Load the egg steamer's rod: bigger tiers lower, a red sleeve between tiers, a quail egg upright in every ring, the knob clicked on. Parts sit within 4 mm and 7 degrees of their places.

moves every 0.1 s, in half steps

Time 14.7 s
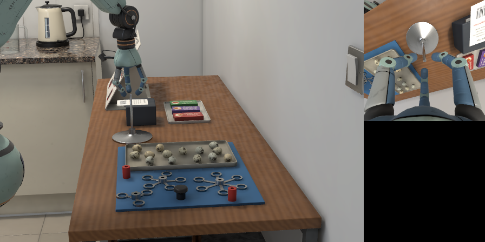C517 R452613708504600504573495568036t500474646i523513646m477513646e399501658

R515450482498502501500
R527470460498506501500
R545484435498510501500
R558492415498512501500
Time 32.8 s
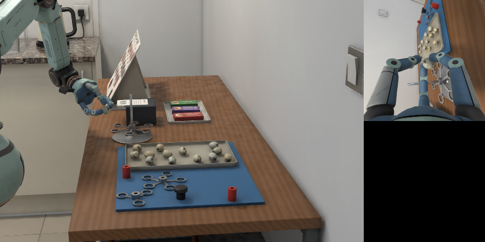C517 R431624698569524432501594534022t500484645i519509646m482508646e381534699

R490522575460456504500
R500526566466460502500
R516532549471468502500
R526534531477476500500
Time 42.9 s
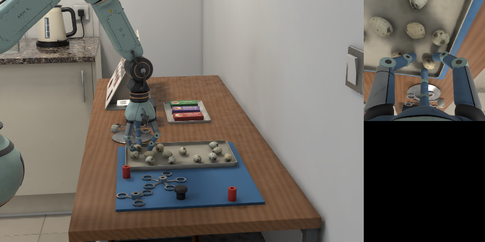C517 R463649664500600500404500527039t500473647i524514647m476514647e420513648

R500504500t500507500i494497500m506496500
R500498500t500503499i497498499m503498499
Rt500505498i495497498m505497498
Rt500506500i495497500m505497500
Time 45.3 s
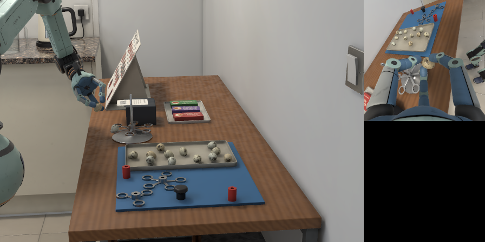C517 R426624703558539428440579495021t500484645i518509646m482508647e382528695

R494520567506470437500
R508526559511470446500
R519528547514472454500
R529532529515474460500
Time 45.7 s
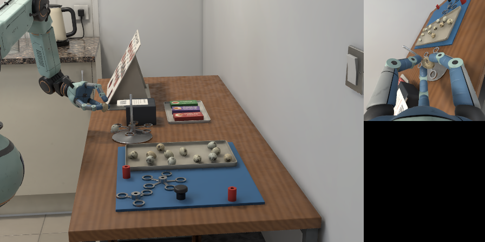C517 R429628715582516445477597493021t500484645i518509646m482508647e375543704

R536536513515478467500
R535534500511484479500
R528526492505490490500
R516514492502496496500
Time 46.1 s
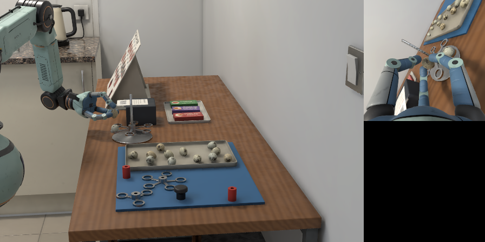C517 R436634716589507454492600498021t500484645i518509646m482508647e377552706

hold
hold
hold
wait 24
R503512505500494500500
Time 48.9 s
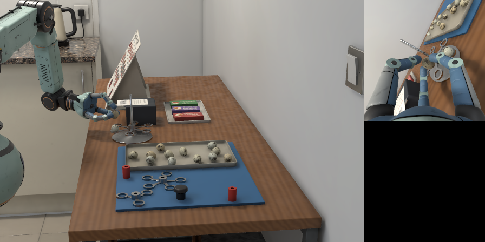C517 R436634715589507455491600498021t500484645i518509646m482508647e377552706

R505522511500488500500
R506526513502486499500
R506526513502486499500
R504524510
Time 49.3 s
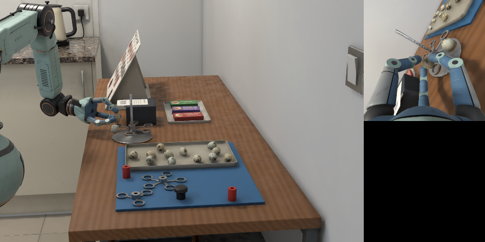C517 R438639718592506462492600498021t500484645i518509646m482508647e377556707

R500518504500496500500
R500516500
R500514500
R500508500
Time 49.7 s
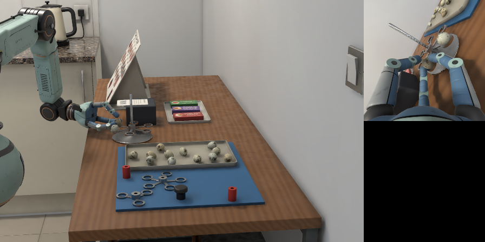C517 R438643719593506465492600497021t500484645i518509646m482508647e377559708

hold
Rt500497501i498500500m503501499
Rt500491501i503503500m497504500
Rt500488501i506505500m494506500
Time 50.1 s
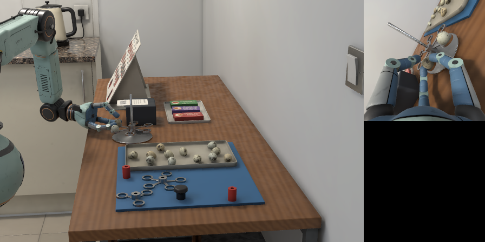C517 R438644719593506465492600498025t500481646i519509647m481509647e377560708

Rt500490501i507506500m493506500
Ri505504500
Rt500498500m498502500
hold
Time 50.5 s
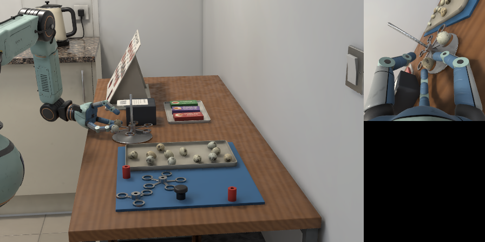C517 R438644719593506465492600498042t500471647i525515646m475515647e377560708

hold
hold
R504498491500496500500
R504498479500492500500
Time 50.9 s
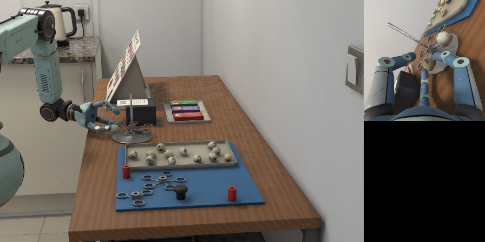C517 R438643718594506466492600497042t500471647i525515646m475515647e378559708

R494498468502478499500
R484500458503464498500
R484500451504456500500
R491500447504454500500
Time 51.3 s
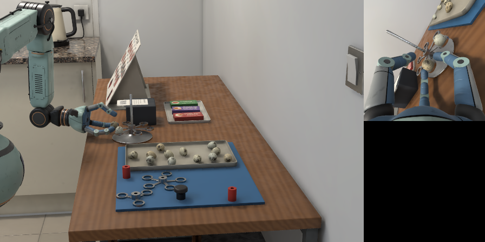C517 R436643710599506490494600498042t500471647i525515646m475515647e378554707

R499500444503454498500
R504500449503456498500
R497498462503468501500
R486496473503482501500
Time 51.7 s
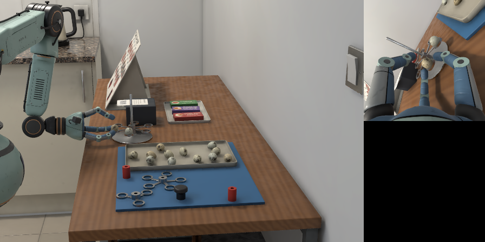C517 R435643702598505519495600499042t500471647i525515646m475515647e385555705

R465490482499494498500
R451484481498504497500m500499500
R457480472496518498500t500504499i496498499m504497499
R474480462493532497500t500502500i498499500m502499500
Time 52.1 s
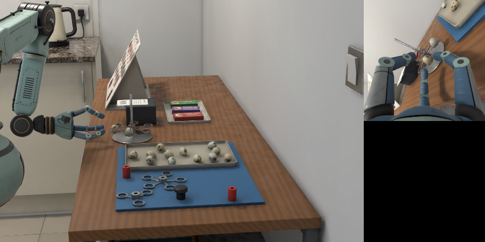C517 R427641697598505521495600498042t500471647i525515646m475515647e376554707

R494478448492548498500t500503499i497498499m504498499
R506476437493562500500t500499500i501500500m499500500
R518476437493570504500i500500501
R527476441496576509500t500499501m499501501
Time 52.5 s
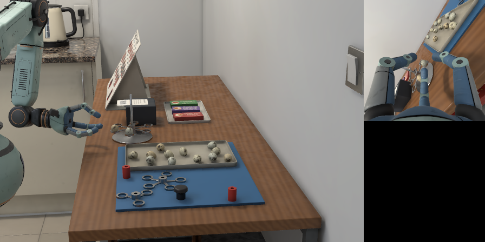C517 R427635682597505477493600494038t500473646i524514646m477513646e374546705

R535480446501576513500
R541482449506574517500
R549482453513570518500
R554482458519570519500
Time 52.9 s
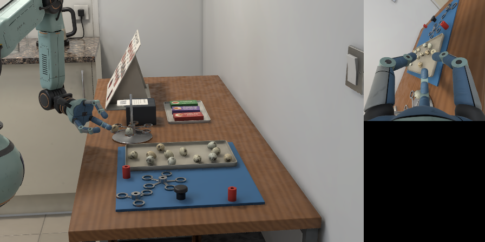C517 R435631669570518431481598506038t500473647i523514647m477514647e390535696

R557484460524568520500
R561488462530562519500
R566490462538560516500
R570490461544558515500
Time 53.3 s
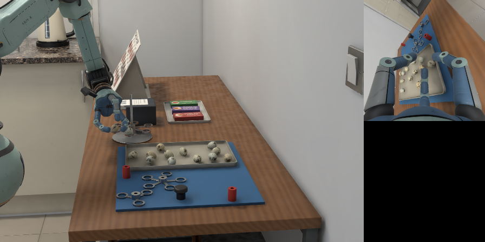C517 R445629661532539414477591533038t500473647i523514647m477514647e406525680

R576494463550554509500
R577500462551548504500
R580508462555544497500
R578518463554538492500
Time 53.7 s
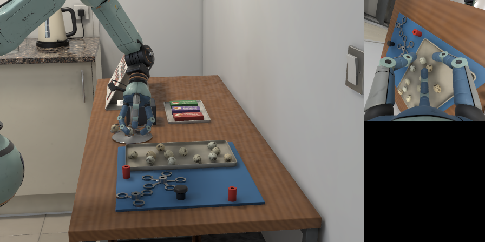C517 R460630652497571430494570571038t500473647i523514647m477514647e418518661

R563530466547530488500
R544540468537522487500
R520540476523514491500
R504534483511506495500
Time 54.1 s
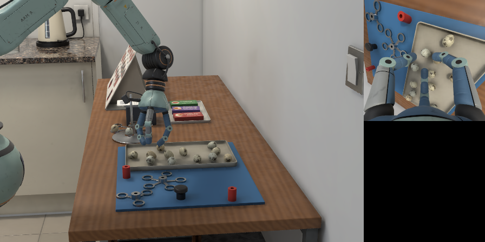C517 R472638645491590458517543589038t500473647i523514647m477514647e423518650

R498520492
hold
hold
hold
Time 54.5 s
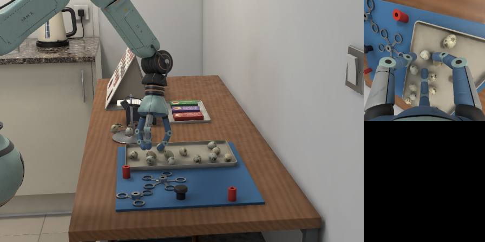C517 R472641644492591460517541590038t500473647i523514647m477514647e424518649

R500500500
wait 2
R499508487
R497516472
R496520470502500499500
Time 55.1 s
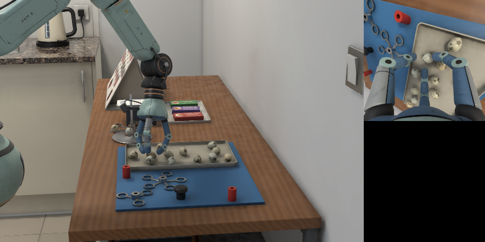C517 R471643640492591460517541590038t500473647i523514647m477514647e425518648

R497522476
R499522487
R500520496
R500512500
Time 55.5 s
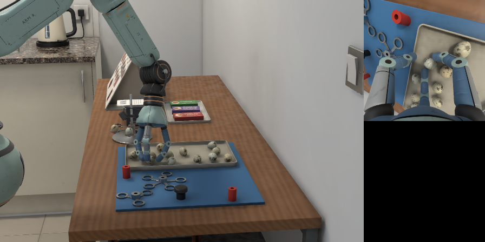C517 R471648638492592460518540590038t500473647i523514647m477514647e427520647

R500504500t500506500i494497500m506496500
Rt500502499i497498499m503498499
R500498500t500504499i495497498m505497498
Rt500505500i495497500m505497500
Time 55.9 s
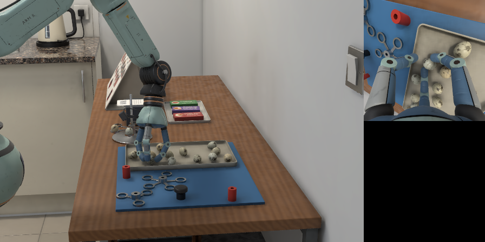C517 R471648638492592460518540590029t500477646i520511646m481511646e427521647

Rt500504500i501500500m499500500
Rt500504500
Rt500501500i498499499m503499499
Rt500502499i494497498m507497498
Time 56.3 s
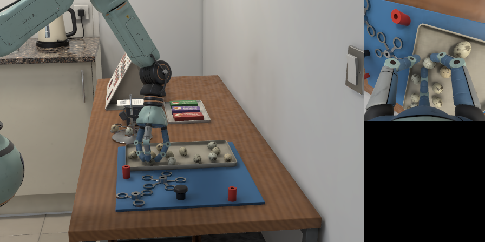C517 R471648638492592460518540590026t500481646i519510646m481511646e427520647

R500498500
R500492500
R500486500i495499499
R500484500
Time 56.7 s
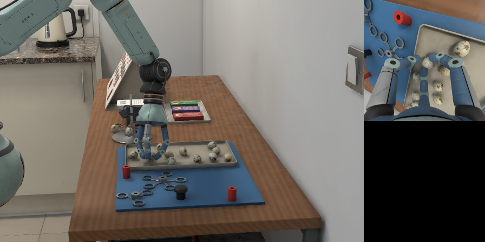C517 R471645638493592460518540590022t500483645i518509646m482509646e426519647

R500484500
hold
hold
hold
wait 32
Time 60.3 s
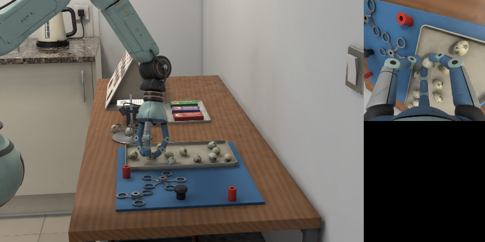C517 R471644638492592460518540590022t500483645i518509646m482509646e425518646

R497482502498498501500
R491464505495496503500
R476452515489490505500
R460448530481482507500
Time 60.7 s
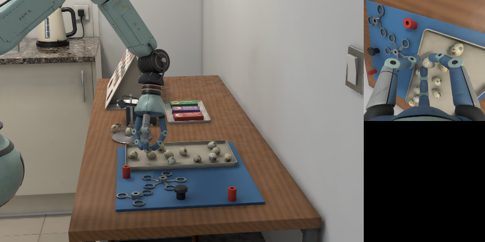C517 R469637639492590457513544589022t500483645i518509646m482509646e422514647

R435452552470472509500
R415460569461462510500
R407472585455454507500
R408482594451450500500
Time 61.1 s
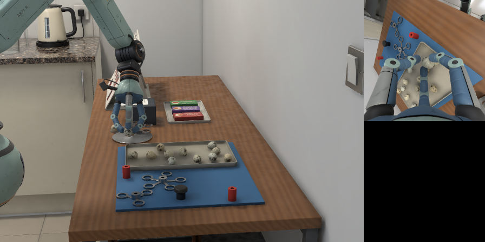C517 R453628653503574433488567574022t500483645i518509646m482509646e410512662

R414494597450448491500
R421500600451446485500
R432506603456444478500
R443510606462444472500
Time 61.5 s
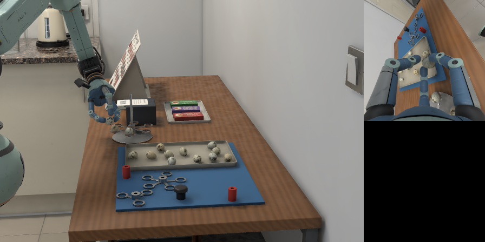C517 R439626672534548419473587541022t500483645i518509646m482509646e395523686

R452514612468442468500
R462518613475440466500
R477522611482444467500
R491526607487450468500
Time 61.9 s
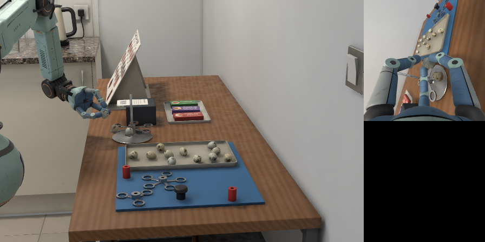C517 R430629701578514439488599508022t500483645i518509646m482509646e378541703

R508528585493460474500
R520526558497472483500
R527524528499484491500
R526520505500492496500
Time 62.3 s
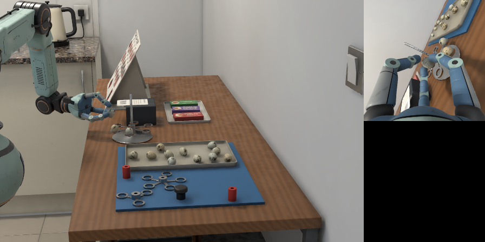C517 R433634715591499458502600503022t500483645i518509646m482509646e375555708

R517512497
hold
hold
R502500499
hold
